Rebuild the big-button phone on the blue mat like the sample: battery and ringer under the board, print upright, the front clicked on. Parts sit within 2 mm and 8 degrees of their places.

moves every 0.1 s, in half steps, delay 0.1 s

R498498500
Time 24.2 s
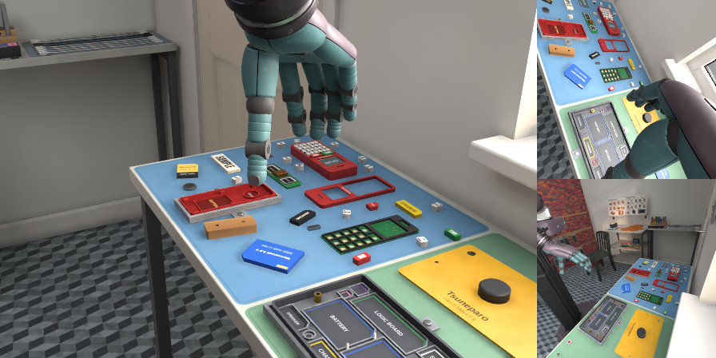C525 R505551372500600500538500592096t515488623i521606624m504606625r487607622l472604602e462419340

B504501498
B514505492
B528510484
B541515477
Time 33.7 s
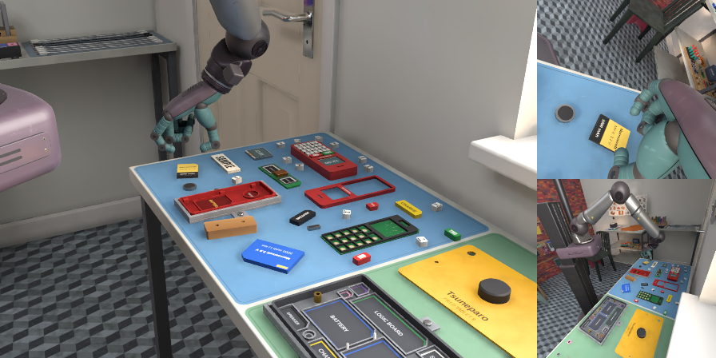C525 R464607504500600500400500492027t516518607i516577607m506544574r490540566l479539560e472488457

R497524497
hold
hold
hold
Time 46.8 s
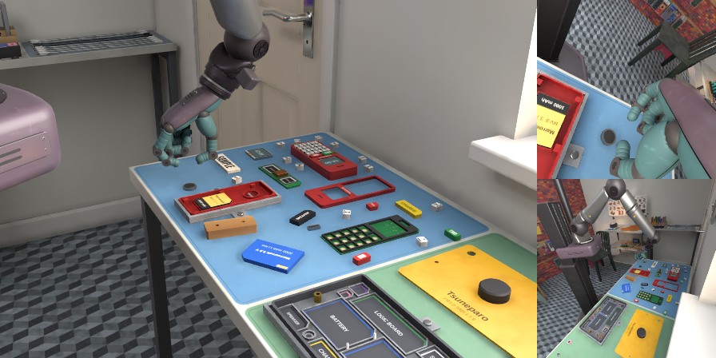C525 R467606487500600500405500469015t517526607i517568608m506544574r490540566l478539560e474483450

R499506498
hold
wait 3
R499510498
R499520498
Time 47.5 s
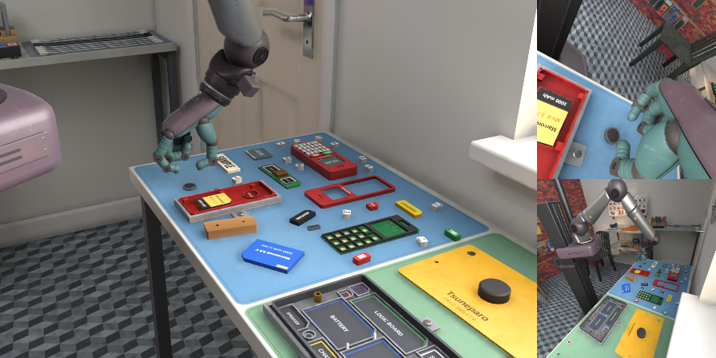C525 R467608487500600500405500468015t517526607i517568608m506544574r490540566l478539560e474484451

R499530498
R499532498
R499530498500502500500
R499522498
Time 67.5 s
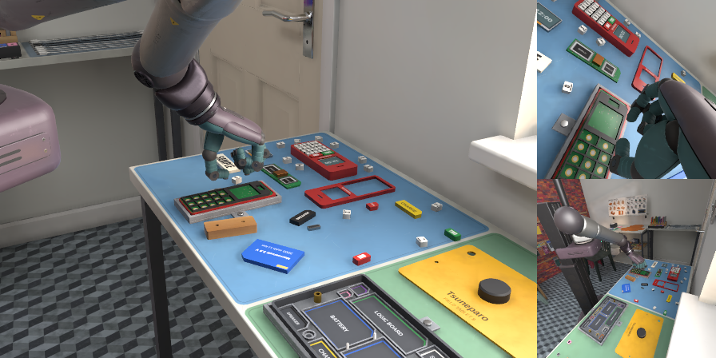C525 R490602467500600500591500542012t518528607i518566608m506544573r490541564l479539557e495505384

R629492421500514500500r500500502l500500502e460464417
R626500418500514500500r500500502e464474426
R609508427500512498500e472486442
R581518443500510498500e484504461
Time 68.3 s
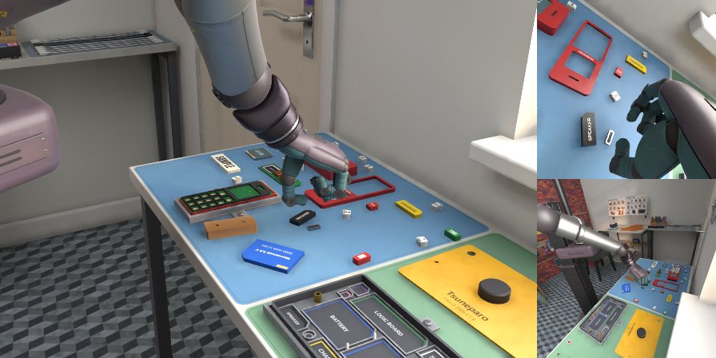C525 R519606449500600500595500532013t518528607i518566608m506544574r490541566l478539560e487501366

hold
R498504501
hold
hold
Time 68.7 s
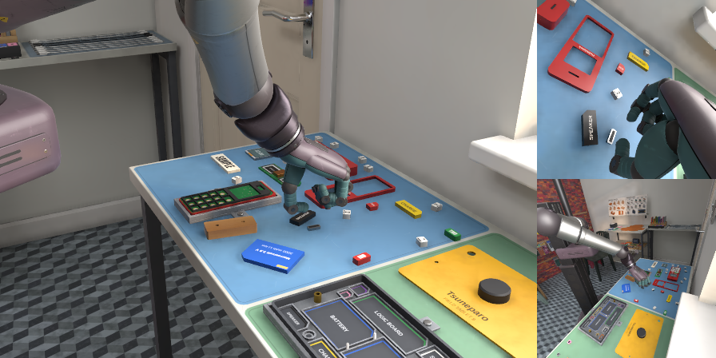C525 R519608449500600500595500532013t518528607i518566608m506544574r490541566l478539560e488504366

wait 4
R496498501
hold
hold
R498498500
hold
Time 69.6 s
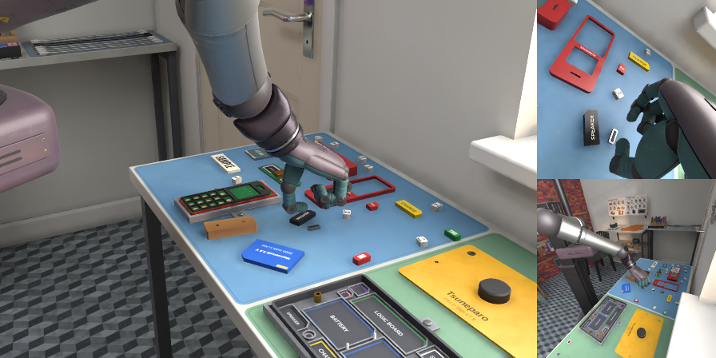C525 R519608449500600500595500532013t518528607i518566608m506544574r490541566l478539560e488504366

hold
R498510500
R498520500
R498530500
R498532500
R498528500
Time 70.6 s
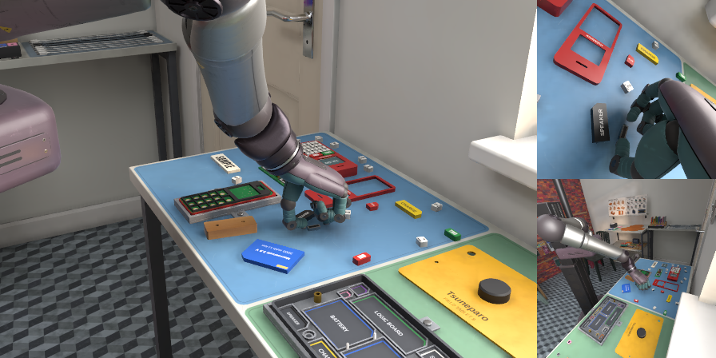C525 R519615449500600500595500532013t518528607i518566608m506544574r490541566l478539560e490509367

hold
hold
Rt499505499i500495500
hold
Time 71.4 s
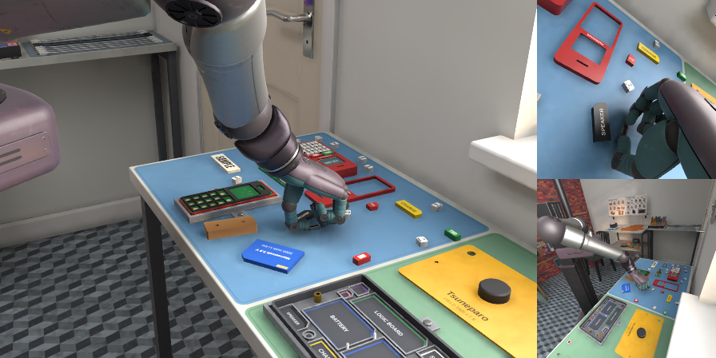C525 R519615449500600500595500532007t517531607i518561608m506544574r490541566l478539560e490511367

Rt501503498i501497498m500500497r500500497
Rt501504499i501496499m500500497r500500497l501500497
Rt500504498i501495498m500500497r500500497l501500498
Rt500504498i501494498m500500497r500500497l500500498
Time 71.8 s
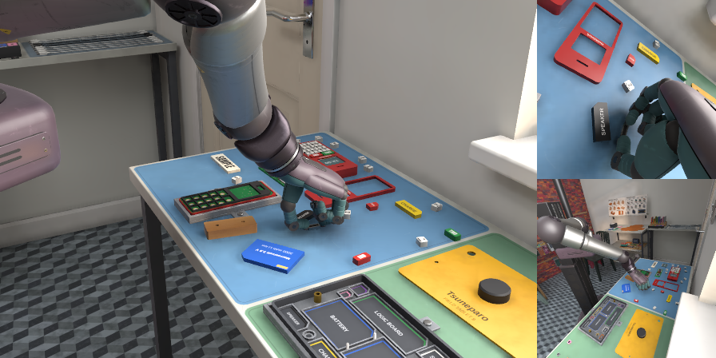C525 R519615449500600500595500532007t518531606i518561608m507544571r490541563l479539557e490511367

Rm500500497r500500497l500500498
Rm500500497r500500497l500500498
hold
R498496500m500500497r500501497l500501498
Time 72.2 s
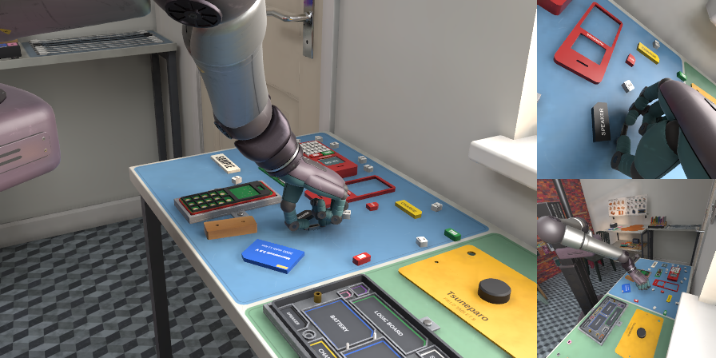C525 R519615449500600500595500532006t518531607i518561608m507544567r490540560l479540554e490511367

R498492500
R498476500
R498456500m500501498r500501498l500501498
R495436505500492500500e484440498
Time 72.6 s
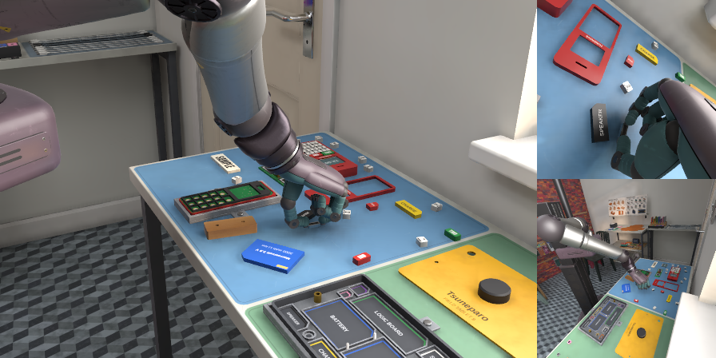C525 R519613449500600500595500532006t518531607i518561608m507544564r490541557l478541552e490510367

R488426516500476500500e478426497
R480432532500452500500e477426503
R471450547500426500500e480422516
R461470561500404500500e486420542
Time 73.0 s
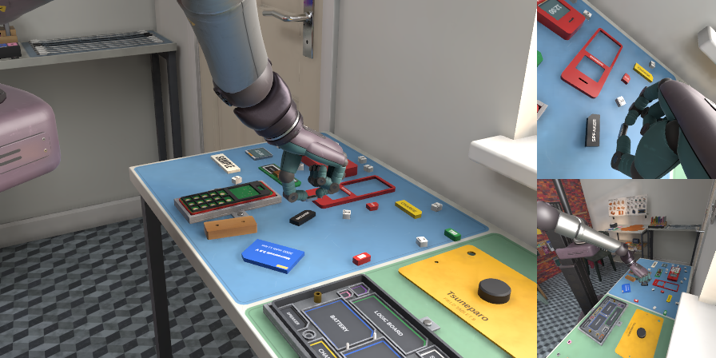C525 R517603452500600500589500546007t518531607i518561608m507545563r490542556l478541551e487499367

R453486569500390502500e493408583
R450496573500384500500e494396632
R450496575502382500500e490396674
R448496572502382500500e485416686
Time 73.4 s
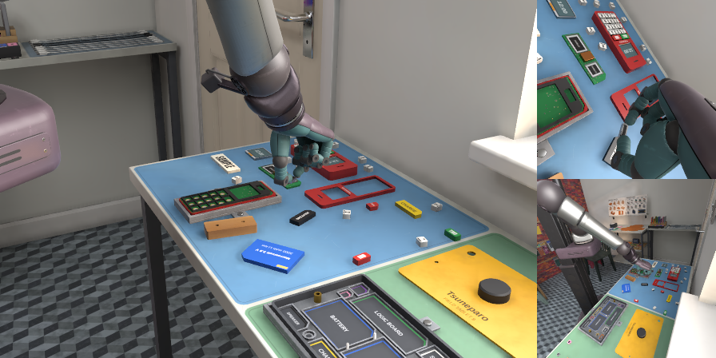C525 R510601463500600499548501588007t518531607i518561608m507545563r490542556l478541551e485485377

R445494567502382500500e487448671
R447500560500390500500
R452512548500404502500
R463528536500430502500
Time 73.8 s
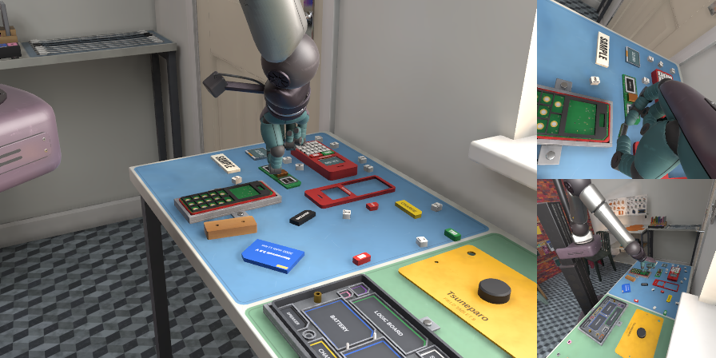C525 R503601474501600500486500599007t518531607i518561608m507545563r490542556l478541551e484475405

R475544521500456502500
R488546509
R493536503
R498522501
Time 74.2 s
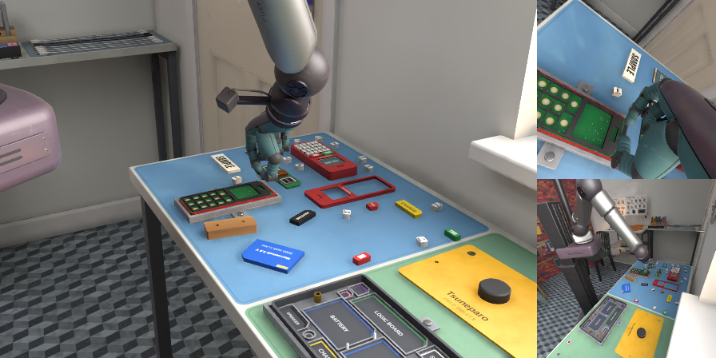C525 R499607478500600500462500592007t518531607i518561608m507545563r490542556l478541551e487480414

hold
hold
R498500500
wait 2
R499500498
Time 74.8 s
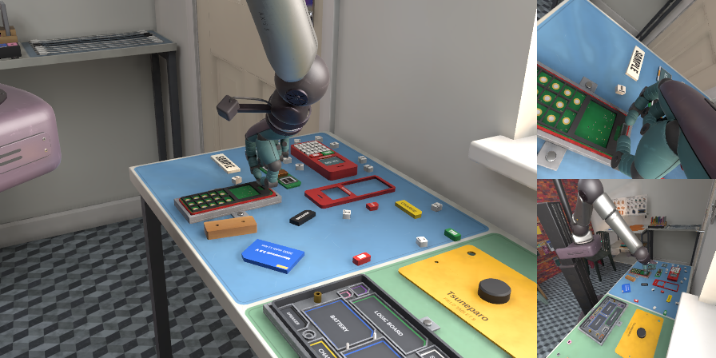C525 R499609478500600500462500592007t518531607i518561608m507545563r490542556l478541551e488483414

R499504498
R499506498
R499510498
R498508500
R498508500
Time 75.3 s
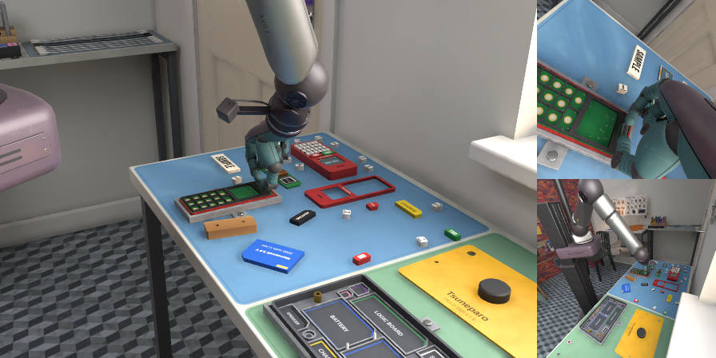C525 R499610478500600500462500592007t518531607i518561608m507545563r490542556l478541551e489483414

hold
hold
hold
hold
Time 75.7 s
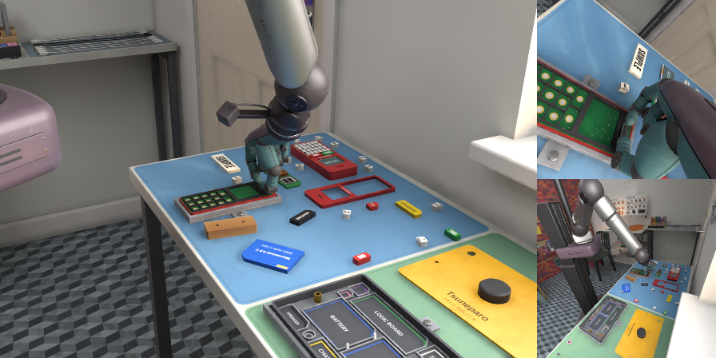C525 R499611478500600500462500592007t518531607i518561608m507545563r490542556l478541551e489484414

Rt499502499i500497498
Rt501500500i500499500
Rt500498500i500502500
Rt500497500i500503500
Rt500498500
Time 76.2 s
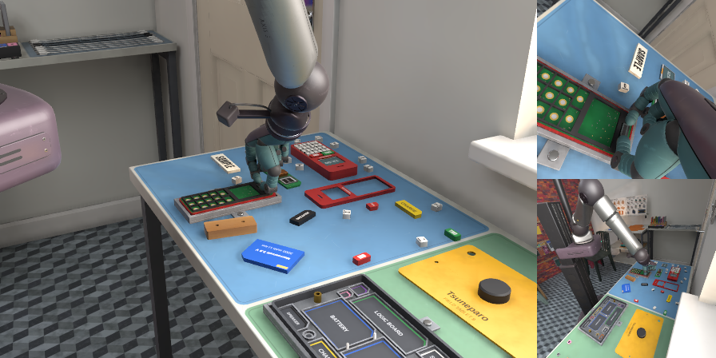C525 R499611478500600500462500592008t518531607i518561608m507545563r490542556l478541551e489484414

Ri500502500m500499502r500499502l500499501
R499496498
R499490498i500501500l500500501
R498476500m500500503r500500502l501500502
R498456500500502500500m500500506r500500504l500500503
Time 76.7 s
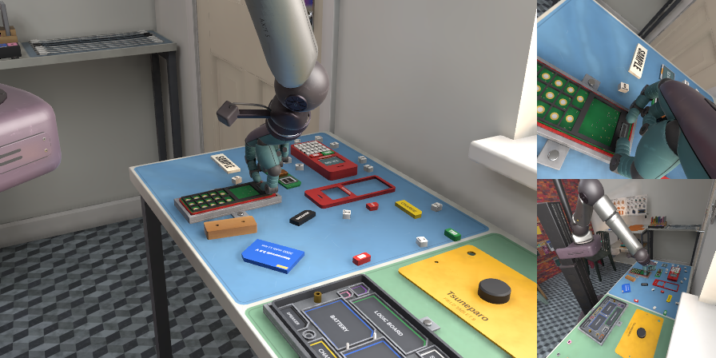C525 R499611478500600500462500592011t518529607i518565608m507544565r490541558l478541552e489484414

R498444510500510500500t498490500i498511499m500500506r500499503l500499502
R496442524500522500500t498488501m500500506r500500502l501498503
R497456547500544500500r500500502l501498503
R497472573500568500500t500497499r500500502l501499503
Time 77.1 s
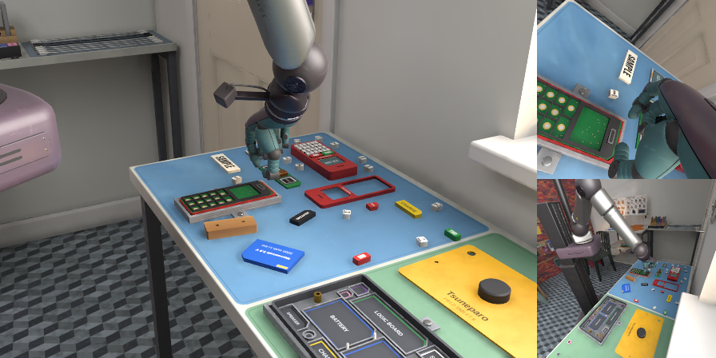C525 R499603479500600500466500594023t517520607i517573608m507544572r490540561l478539555e486478414

R496486596500588500500t500500499r500500502
R493496607500600500500m500500501r500500502l500500502
R491498609500608500500r500500502e536560504
R488500606500610500500r500500502
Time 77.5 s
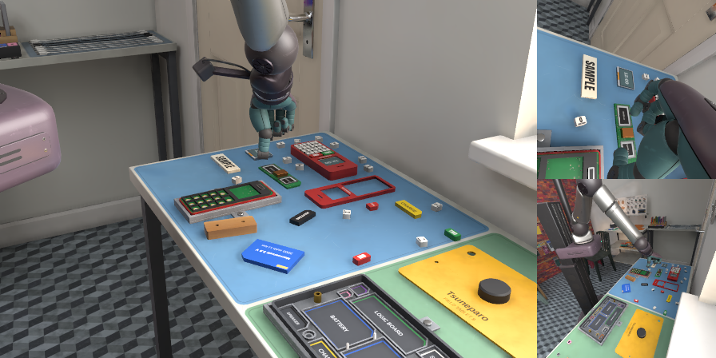C525 R499600493500600500507500600027t516517607i516576607m507544574r490541564l479538558e484477416

R488498604500610500500l500501501
R490496606500610498500e514574590
R491500601500602498500e495566616
R489508590500590498500
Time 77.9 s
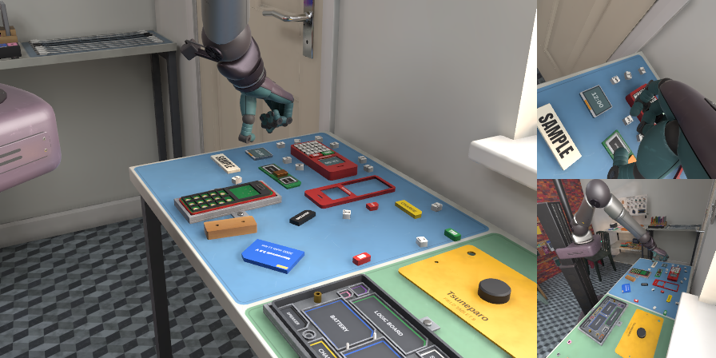C525 R498600510499600500563501578027t516518607i516576607m507544574r490541566l479539560e490488422

R493520566500568498500
R495534540500542498500
R497538520
R499534506500508500500
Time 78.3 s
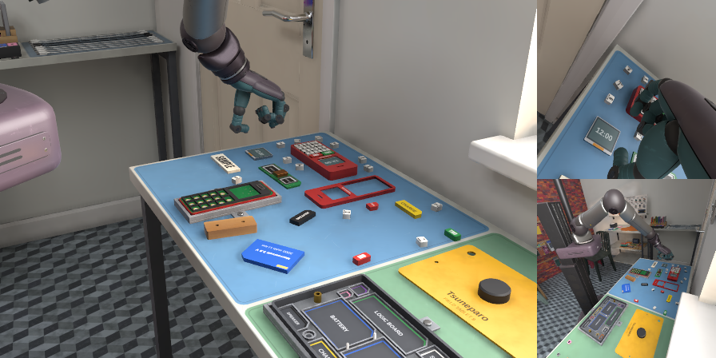C525 R497603523500600500589500545027t516518607i516576607m507544574r490541566l479539560e488497439

R500522502
hold
hold
hold
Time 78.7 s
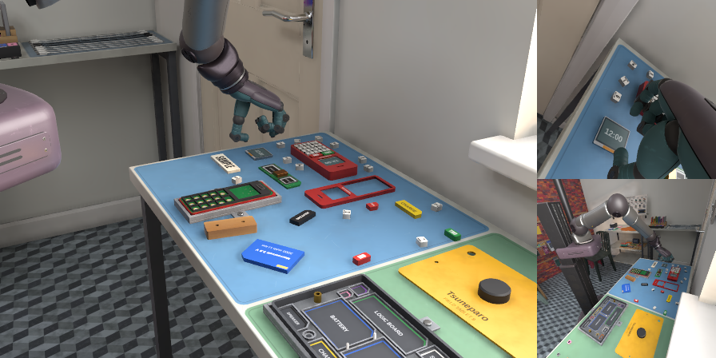C525 R497608524500600500591500542027t516518607i516576607m507544574r490541566l479539560e487500442

hold
hold
hold
R501498496
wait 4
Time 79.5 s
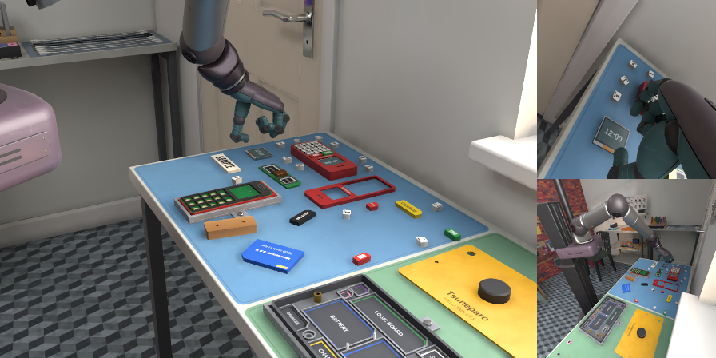C525 R497608523500600500591500542027t516518607i516576607m507544574r490541566l479539560e487500442

R500508498
R499520498
R499530498
R498532500
R500528500
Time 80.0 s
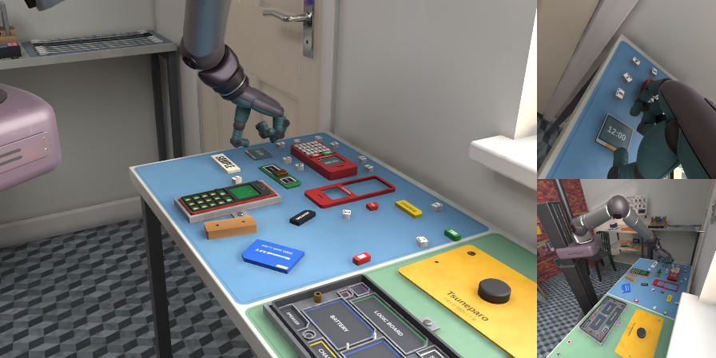C525 R497611523499600500591501542027t516518607i516576607m507544574r490541566l479539560e488502442

R500522500500500498500
R499514498
R499510498e504516499
Re502508499
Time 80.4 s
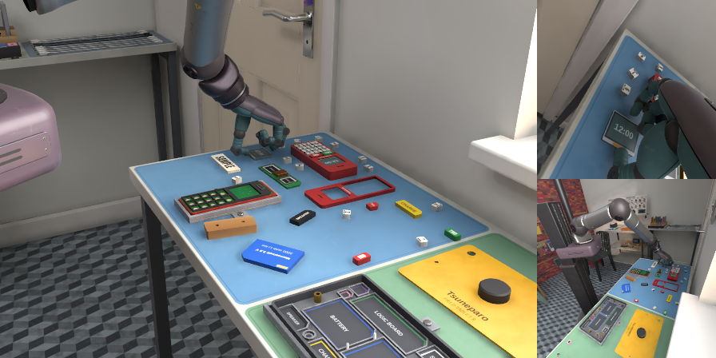C525 R497615523500600500591500542027t516518607i516576607m507544574r490541566l479539560e488505444

hold
hold
Rt500505500i500495500
hold
Ri501495500
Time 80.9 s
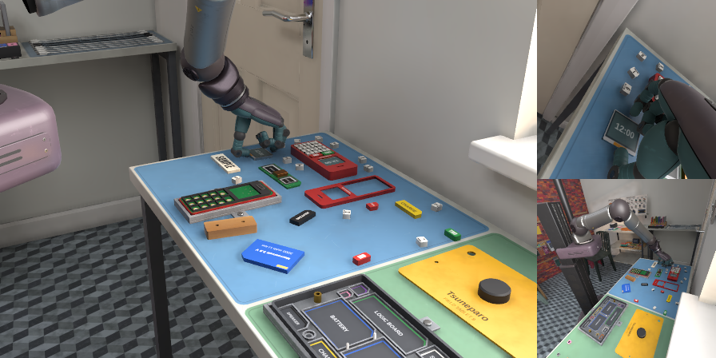C525 R497615523500600500591500542026t516519607i516575607m507544574r490541566l479539560e488506444

Ri501495500
Rt500499499i500498499
Rt500502498i500496498m500500498r500500498l500500498
Rt501506498i501495498m500500497r500500497l501500497
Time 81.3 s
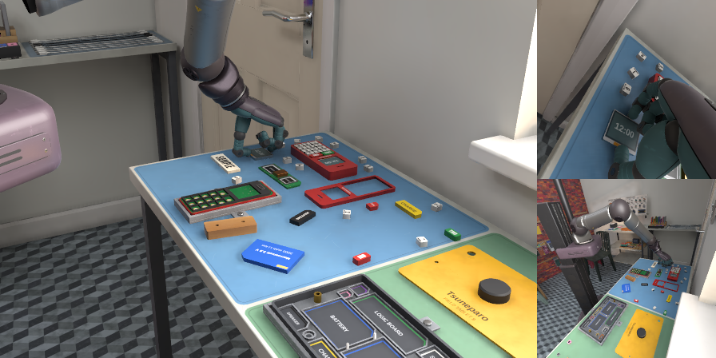C525 R497615523500600500591500542022t516520607i517571608m507544574r490541566l479539560e488506444

Rm500500497
Rt500507498i501492497m500500497r500500497l501501497
Rm500500497r499500497
Rm500500497l500500498
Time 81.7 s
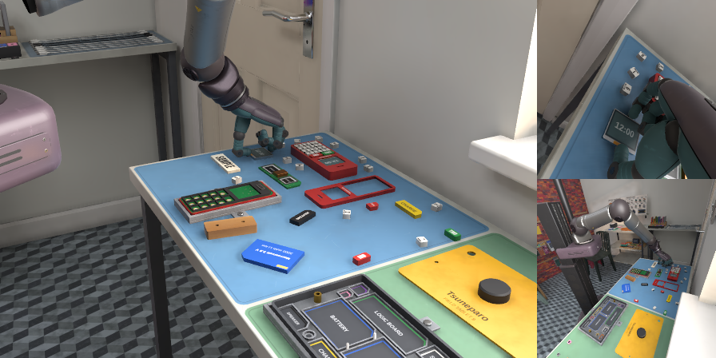C525 R497615523500600500591500542021t517521607i517571608m507544571r491541563l479540556e488506444

Rm500500497r500500497l500500498
hold
Rm500500497r500501497l500501498
hold
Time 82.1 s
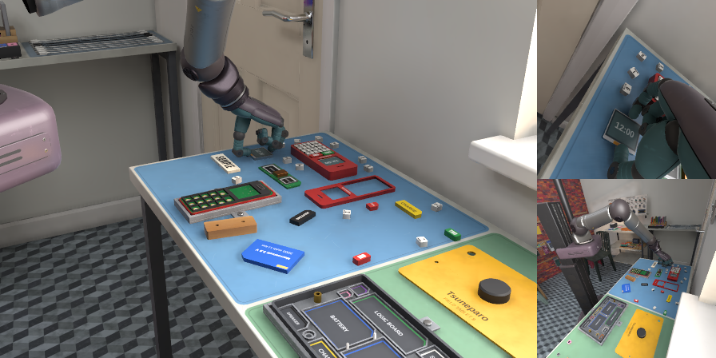C525 R497615523500600500591500542022t517521607i517571608m507544567r490540559l479540554e488506444

R499492498m500500497l500501498
R499484498m500501498r500501499
R499464498
R499446494
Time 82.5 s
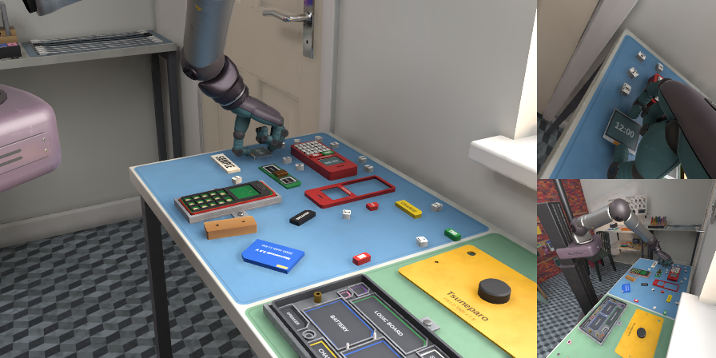C525 R497614523500600500591500542022t517521607i517571608m507544564r490541557l478541551e488505444

R497432477r499501499e501450467
R497428452
R493442416500498500500
R490460385
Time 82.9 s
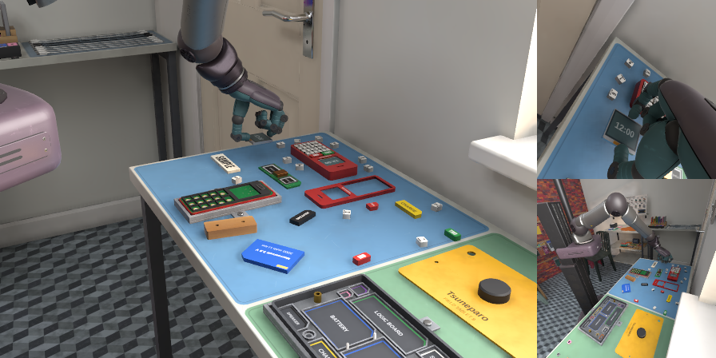C525 R497605521500600500591500542022t517521607i517571608m507545563r490543556l478541551e488498439

R489480362e511446402
R489492352500498502500e510456396
R488498347e507464391
R486502349500496502500e503468392
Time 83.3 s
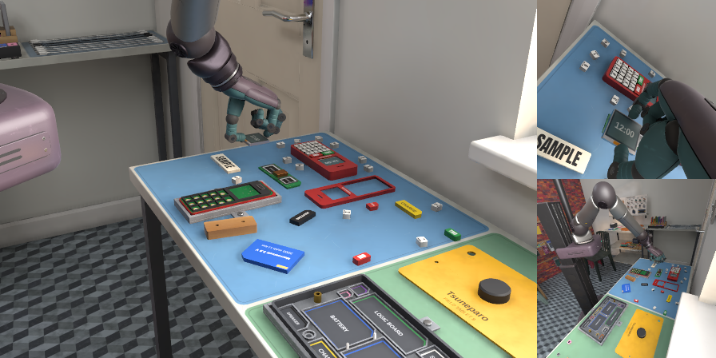C525 R495600501501600500590499543022t517521607i517571608m507545563r489543556l478541551e489488425

R485510363e504484402
R484522385
R487536423
R492546455
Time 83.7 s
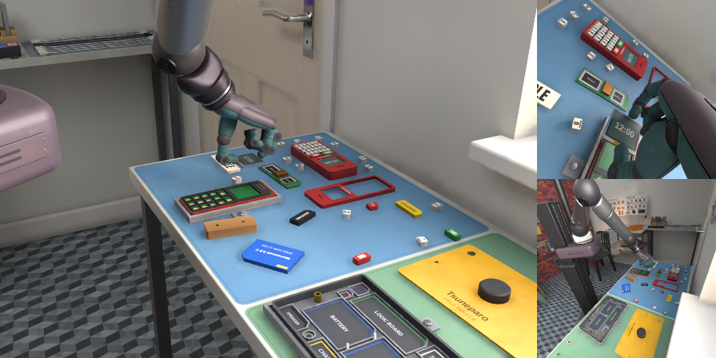C525 R493601479500600500590500544022t517521607i517571608m507545563r489543556l478541551e490484408

R496542481
R498530491
hold
R499506498
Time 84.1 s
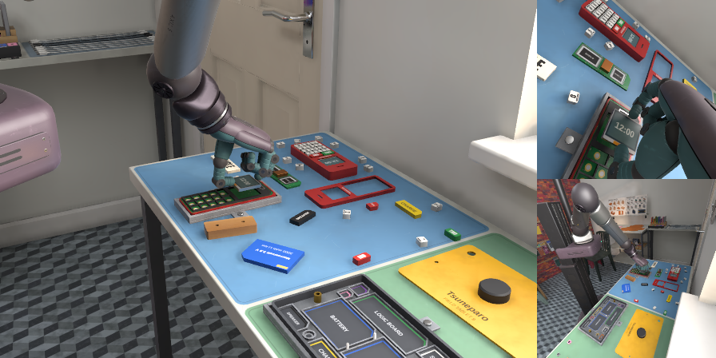C525 R492608473499600500590500545022t517521607i517571608m507545563r489543556l478541551e492490406

hold
hold
hold
R498500500
R500504500
